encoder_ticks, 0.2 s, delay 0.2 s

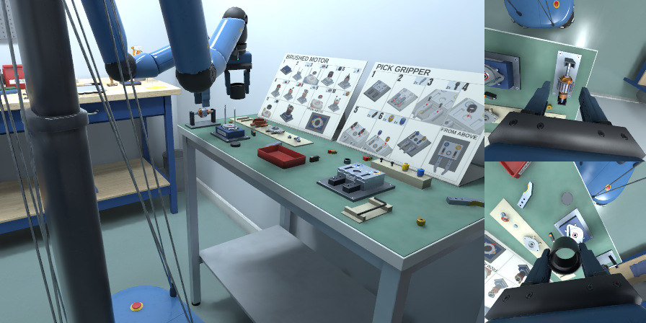R joints -29 13 107 0 -114 -26, 460 -2 171, 10 5 -99, -82 57 -5, 53. L joints 0 6 103 0 -109 -10, 468 216 94, 0 0 -100, 18 98 0, 56. Torso joints 843. Base. Camera -353 -926 380, 63 69 -36, 74 -67 1
1714,2199,3270,2045,746,1750,53,2046,2117,3217,2046,811,1932,56,843,0,0,2048

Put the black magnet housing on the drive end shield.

1668,2230,3181,2046,758,1745,44,2046,2117,3217,2046,812,1932,56,843,0,0,2048
